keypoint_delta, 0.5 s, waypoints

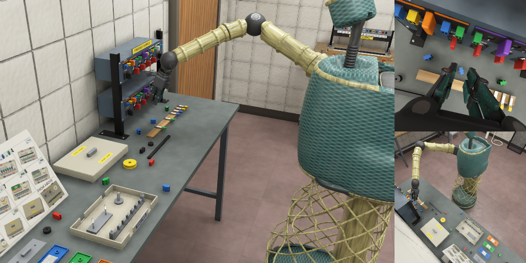R -191 820 1921, -32 94 12, 34 0 94, 25. Base. Camera 1851, 2 46 89, 100 -4 0

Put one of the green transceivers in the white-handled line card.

R575586421500501497505501505 B500500500
